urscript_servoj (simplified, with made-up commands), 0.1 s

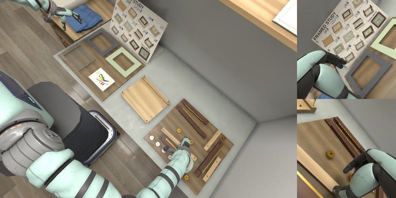R joints 5 79 -30 73 109 -29 -15, 398 -597 64, 0 0 -100, 100 -1 0, 19, tips 13 17 104, 13 62 105, 6 36 62. L joints 64 88 -71 125 73 -59 73, 447 284 245, 0 -1 -100, -99 17 0, 81, tips 13 10 103, 18 -89 104, 3 -89 105. Torso joints 333. Base. Camera 200 -437 871, 32 17 -93, 66 -75 8
right: servoj([0.0916, 1.3796, -0.5205, 1.2787, 1.9074, -0.5087, -0.2637])
right: rq_move(195)
right: set_thumb([0.013, 0.017, 0.104])
right: set_index([0.013, 0.062, 0.105])
right: set_middle([0.006, 0.036, 0.062])
left: servoj([1.1182, 1.5396, -1.2329, 2.1846, 1.2711, -1.0265, 1.2808])
left: rq_move(0)
left: set_thumb([0.013, 0.010, 0.103])
left: set_index([0.018, -0.089, 0.104])
left: set_middle([0.003, -0.089, 0.105])
set_torso([0.333])
set_base([0.000, 0.000, 0.0000])

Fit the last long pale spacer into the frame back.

right: servoj([0.1046, 1.3162, -0.5194, 1.2202, 1.8994, -0.5077, -0.3137])
right: set_index([0.012, 0.062, 0.105])
right: set_middle([0.005, 0.036, 0.062])
set_base([0.000, 0.000, 0.0001])
